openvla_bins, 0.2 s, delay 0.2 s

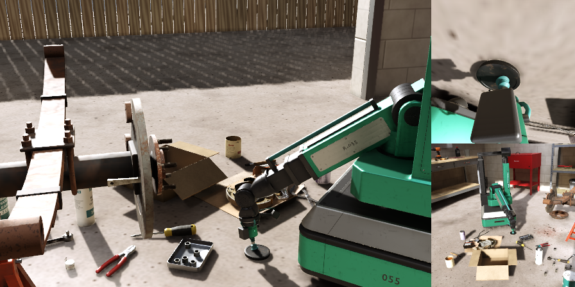R 128 356 1683, 14 97 21, -49 -11 86, 0. Camera 916, -1 -94 -34

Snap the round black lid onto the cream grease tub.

120 125 135 136 125 135 255
